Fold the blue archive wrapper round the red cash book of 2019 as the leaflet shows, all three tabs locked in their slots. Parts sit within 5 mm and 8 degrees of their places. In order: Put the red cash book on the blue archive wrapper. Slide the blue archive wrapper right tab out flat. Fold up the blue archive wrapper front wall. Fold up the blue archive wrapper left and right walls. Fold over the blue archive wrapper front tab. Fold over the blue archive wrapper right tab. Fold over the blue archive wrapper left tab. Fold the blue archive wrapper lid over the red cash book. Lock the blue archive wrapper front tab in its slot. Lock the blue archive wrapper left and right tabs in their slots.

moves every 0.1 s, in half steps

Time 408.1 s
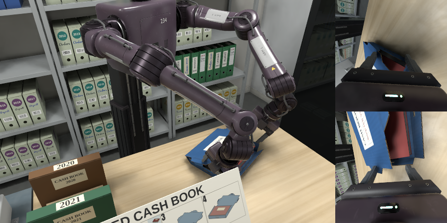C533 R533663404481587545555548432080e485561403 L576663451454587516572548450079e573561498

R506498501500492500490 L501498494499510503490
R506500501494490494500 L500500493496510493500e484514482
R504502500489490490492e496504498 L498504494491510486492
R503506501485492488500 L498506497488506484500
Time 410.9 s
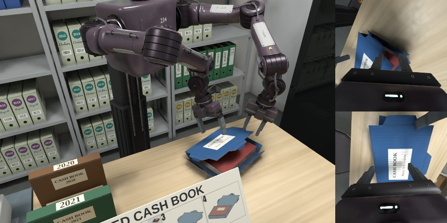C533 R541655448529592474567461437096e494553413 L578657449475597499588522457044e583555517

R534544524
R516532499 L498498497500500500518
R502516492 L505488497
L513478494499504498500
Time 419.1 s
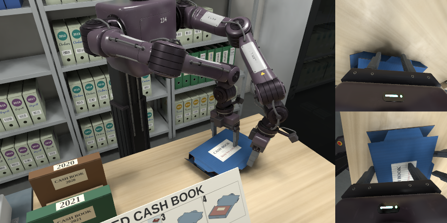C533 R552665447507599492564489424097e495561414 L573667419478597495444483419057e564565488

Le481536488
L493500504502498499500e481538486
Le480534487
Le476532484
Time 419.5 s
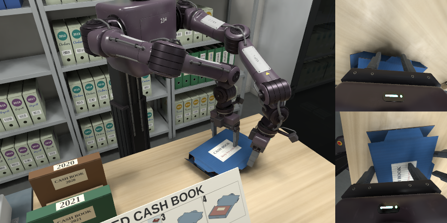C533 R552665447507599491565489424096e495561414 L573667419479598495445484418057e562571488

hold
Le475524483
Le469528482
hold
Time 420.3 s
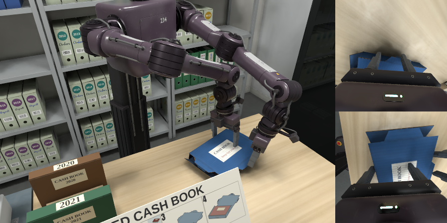C533 R553665447507599491564488424096e495561414 L573667418478598495445484418057e555578484

hold
L490502511
hold
Le490508495
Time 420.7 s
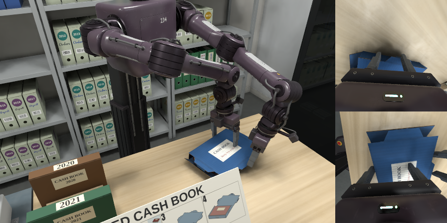C533 R552665447507599491564489424096e495561414 L573667418479598495445484418057e557579485

Le491512496
Le494520502
Le497522507
Le501528513
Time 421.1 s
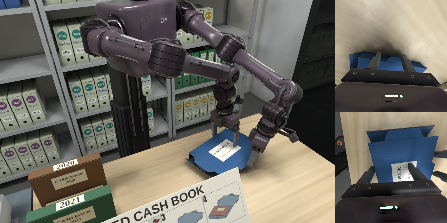C533 R552665447507599491564489424096e495561414 L573667418479598495445484418057e556580486

Le503538519
Le498536515
Le494528509
L493504507503500501500e490522504
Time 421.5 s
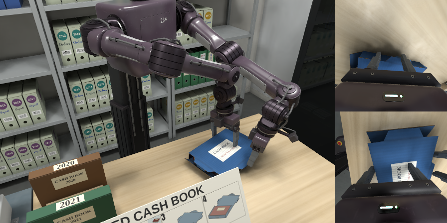C533 R552665447507599492565489424097e495561414 L573667419479598495445484418057e557588490

L491506508508504495500e486504490
L489510509513508487497
L489510509513514487500
L489508509511518491500e483492485
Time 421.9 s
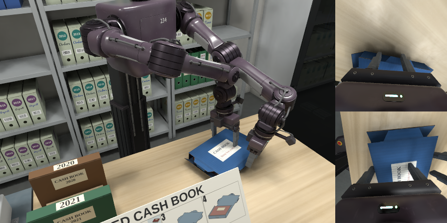C533 R552665447507599492565489424097e495561414 L572668419487599504438495422054e554588487

L488506510507522496500e487504494
L488504510503522498500e491506496
L489502509503522498500e492502495
L489502509503520498500
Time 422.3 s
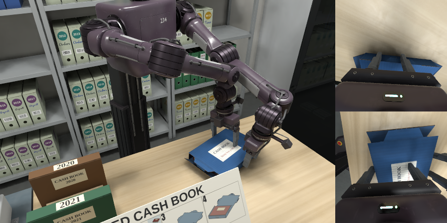C533 R552665447507599492565489424097e495561414 L571669420490599509427499432054e552589487

L491500508502516499500
L489502509502512499500
hold
L493500507
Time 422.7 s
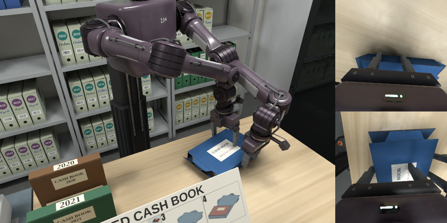C533 R552665448507599492564489424097e495561414 L571669420492599510423500437054e551590486

R497498499496500498500 L498496501499498498500
R495496503495500496500 L504494495495496496500
R493496507495500496500 L509490492492496495500
R491496508495500496500 L508490490493498497500
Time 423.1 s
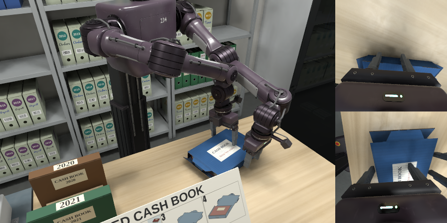C533 R552665448509599489564485424096e495561414 L572668418494600506424499435054e552591488

L504492495496500498500
hold
hold
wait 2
R498498504
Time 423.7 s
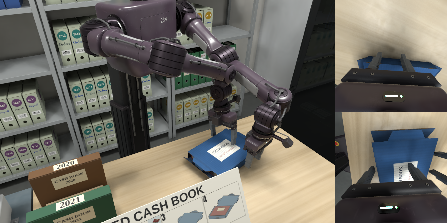C533 R551664448510599488564484425096e495561414 L573668417495600505424499435054e552591488

hold
L496498505
hold
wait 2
R494482499500500500470 L498484501
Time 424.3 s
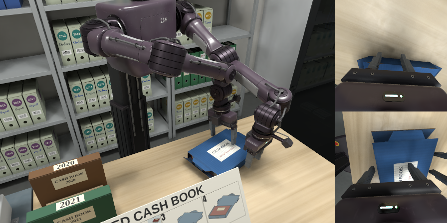C533 R551664449510599488564484425096e495561414 L573668418495600505424499435054e552591488

R491466496 L503470501
R482460483e483470480 L508464505e502484492
R472464470 L512468511e511482498
R479476478 L506480510e513474494
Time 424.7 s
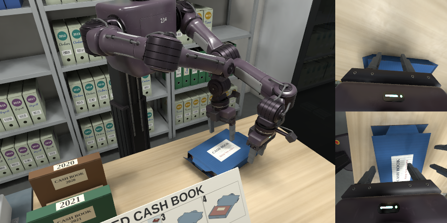C533 R548657445510599488564484425085e492555410 L575662418495600505424499435054e553589487

Le511468491
Le504468488
Le501468487
L497498507e501470487
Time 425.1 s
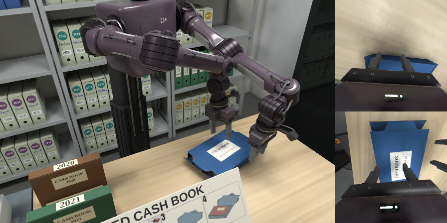C533 R547656444510599488564484425066e491554409 L576661418495600505424499435054e555583486

Le499470487
Le493474485
Le490476485
Le489476483
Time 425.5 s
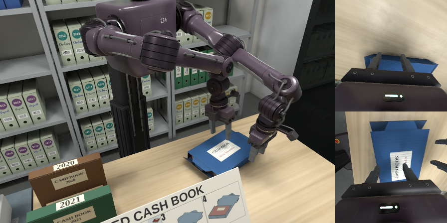C533 R547656444510599488564484425066e491554409 L576661418495600505424499435054e554579484

L496496505500500500511e488478484
R490498492503500501500 L500490496493490497500e509498506
R480496480507504503500 L503482486484474494500
R474496469509506506500 L506476480480466491500
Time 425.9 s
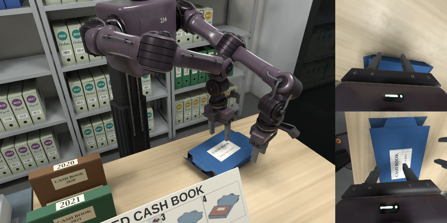C533 R545656442509599490563487424066e488554406 L576659416497600499431497428054e558580487

R469496463513508509500 L507472474477460491500
R462496455516510511500 L505470473475454494500
R457496451519512512500 L500474481478454502500
R457496451519512512500 L495478489481456507500
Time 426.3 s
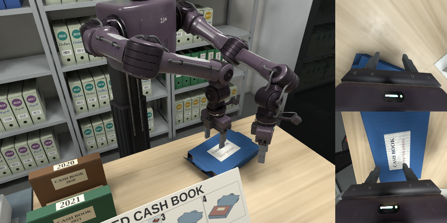C533 R538655432501600502558501418066e479555398 L578653410504598482457486411065e564586496

R457498451519512512500 L494486502487458513500
R460498452517512513500e462502477 L494494516495460518500
R463500450517512513500e472500485 L493500530504458521500e510492505
R468502449517512513500 L495504544512458523500e525454503
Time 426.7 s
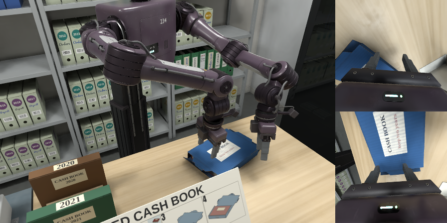C533 R530655422494599514551515415066e469555393 L577652412500597477485478404065e566590500

R471504450517512513500 L502506556521454522500e531428500
R476510454516512511500 L506510570528452522500e526424496
R480512453515510509500 L513508580533448522500e516428492
R486518455514508508500 L517504591538442519500e509426485
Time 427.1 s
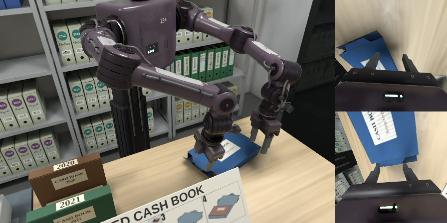C533 R524657410486595530540533414066e466557391 L578655426487599495528498404065e573575501

R490524459511508507500 L521500600544436517500e499430479
R495530477 L525494610549428514500e493438474
R500532496501502502500 L524490613554424511500e480452465
R502522506 L512510575538448507500e474480462
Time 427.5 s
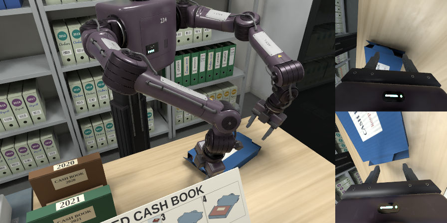C533 R523663404485592535536539415066e469561393 L582655446474595517565530430065e573561499

L496540524514480503500e470514464
L489550502e471526466
L490542499
L494522502
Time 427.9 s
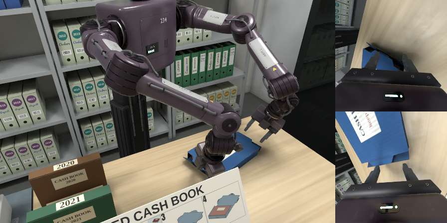C533 R524665404484592535535539415066e470562393 L583663451469592523575539446065e569564494

hold
hold
hold
R498498501
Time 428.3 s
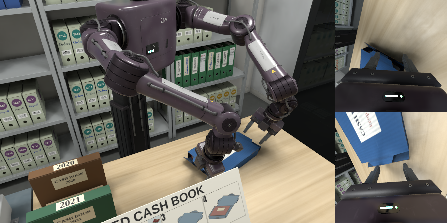C533 R524665404484592535535539415066e470562393 L582665451469592523575539446065e569564494

R499500503502496499500 L495500503500504500500
R503504505505486497500 L491504501499512506500
R507504507507476493497 L487506499496524509497
R510502508509468487500 L488502496489532509500
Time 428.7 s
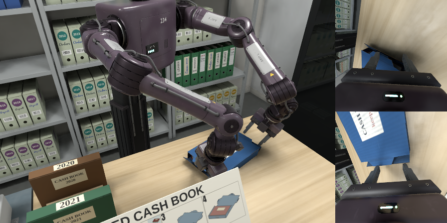C533 R524665404483592537542540419066e472562394 L582665450468592524570540441065e566566490

R510500508506464484500 L487500494486536509500
R512498511504464483500 L487498494484534508500
R512498511499470484500 L485500495484530505500
R509498511496478486500 L489500498486522500500
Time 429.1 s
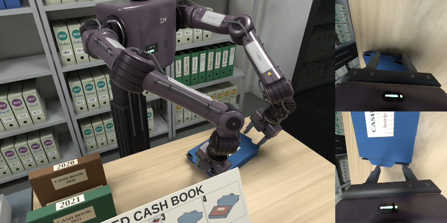C533 R527665406485592535567536435063e474561395 L580666448470593523548535420062e567563492

R505498508495486489500 L490498499487514499500
R502496506497494492500
R500496504
hold
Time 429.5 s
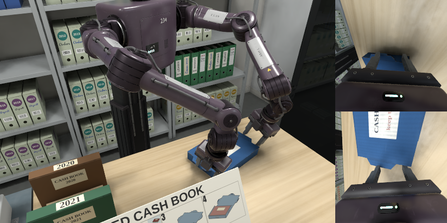C533 R528665406488594532573530439063e472560394 L579666448472594520543531415062e570561495

L497496502
hold
hold
R499500503491500494497 L495502503490500492497
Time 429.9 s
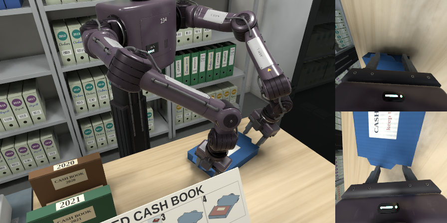C533 R528665406488594532573531439063e472560394 L579666448472594520543531415062e570561495

R499504503481502486500 L495504503481498486500
R498504504478500481500 L495504503476502484500
R498506504480496480496 L497504502474504486496
R499506503483498480500 L497506502475500487500
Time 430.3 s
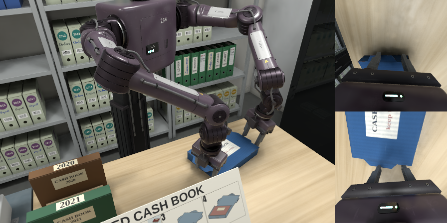C533 R528667406499598518576512436058e464559390 L579667448483598505545512412058e579558508

R502508503485506481500 L496508500477494491500
R503506505489512486500e484502494 L494506499483488492500
R504504507491516489500 L492504498489484493500
R504504507494518494500 L492504498492484495500
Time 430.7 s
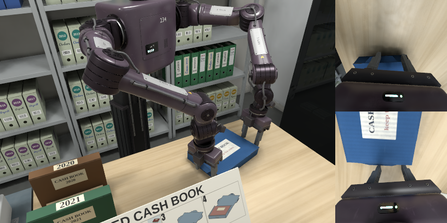C533 R528668407511599508571498430058e459559388 L578668447491599491553498415058e583558517

R503502508497516495500 L492504498494484499500
R502502506499514498500 L493502500497484499500
R503500505500514500500 L493500500498486501500
hold
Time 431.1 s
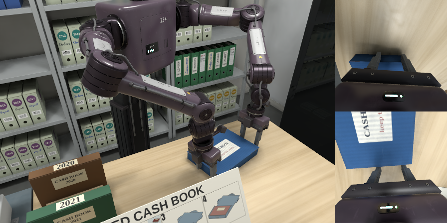C533 R528668407513599505563496422058e458560388 L578668447493599488562495421058e584560519

R500496504 L496498500
R492492498501502497500 L503492508
R485486491 L511486514
R483490492 L511490514
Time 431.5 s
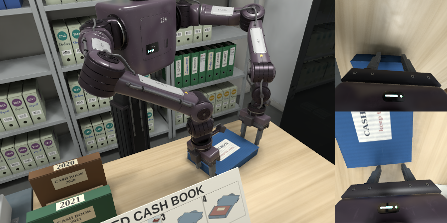C533 R528667407514599505562495422058e455559387 L578667448493599488562495422058e585559521

hold
L501498502
hold
hold
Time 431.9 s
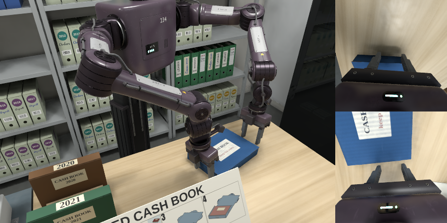C533 R526667406514599505562495421058e454559387 L580667449492599488562495422058e585559522

R498498501
hold
L501498502
hold
L498500501
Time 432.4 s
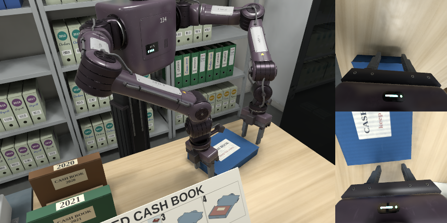C533 R526667406514599505562495421058e454559387 L580667449492599488563495422058e585559522

hold
hold
R492476498500500500540 L504474507500500500540e501482502
R484450494500500500540 L509448514500500500540
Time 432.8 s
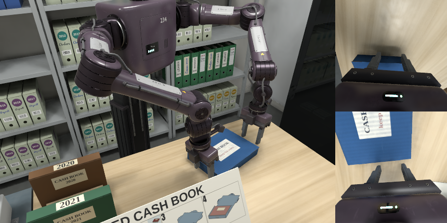C533 R526666406514599505562495421058e453558387 L580666449492599488562495422058e585557522

R476426496500500500540 L508426523500498500540
R469414503500500500540e459456495 L503416531500500500540
R466410510500500500540e456454497 L498410534500500500540
R465416515501500502531e463462502 L493414538500500500539
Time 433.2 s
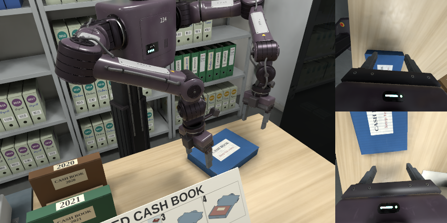C533 R520647406514599505562495421094e444549386 L581647455493599487563495422085e586548532

R469428515 L493428533
R477444512 L493446526e496474519
R488470507 L494470513503500501500
R495490503
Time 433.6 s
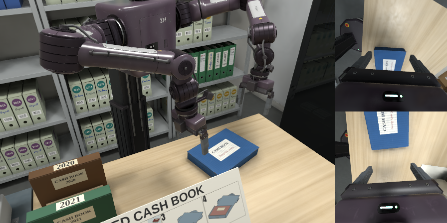C533 R515635408514599505562495421110e437544386 L580635460493599488563495422109e586542539

L498500501
hold
hold
hold
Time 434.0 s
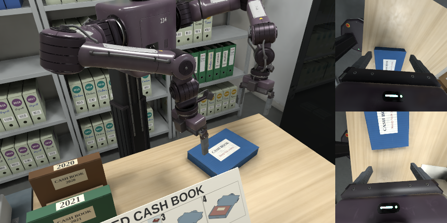C533 R515635408513599505562496421110e437544386 L580635460493599488563495422109e586542539

hold
hold
hold
hold
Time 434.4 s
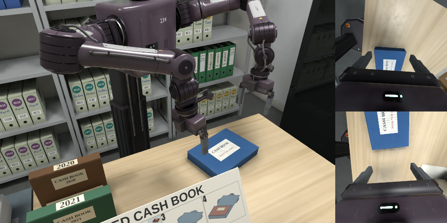C533 R515635408513599505562496421110e437544386 L580635460493599488563495422109e586542539

hold
hold
hold
hold
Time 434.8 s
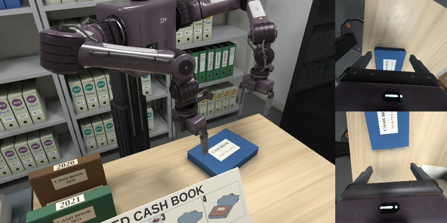C533 R515635408513599505562496421110e437544386 L580635460493599488563495422109e586542539

hold
hold
hold
hold
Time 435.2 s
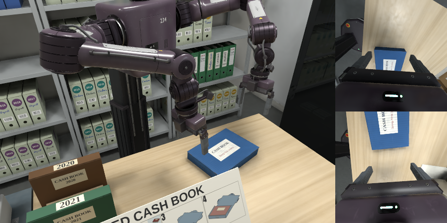C533 R515635408513599505562496421110e437544386 L580635460493599488563495422109e586542539

done
